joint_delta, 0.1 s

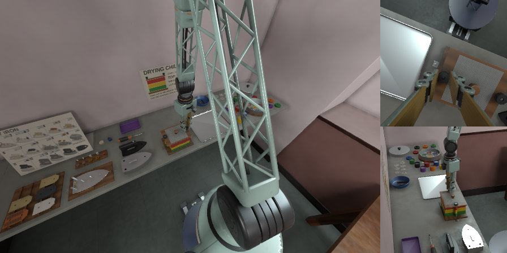R joints 9 37 130 0 13 158, 602 -86 143, 0 0 -100, -23 97 0, 29. Torso joints 252. Base. Head -28 49. Camera 49 174 838, 58 -31 -75, -47 -88 0

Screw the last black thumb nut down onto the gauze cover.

R500500499500501485515 B500500500 E501499
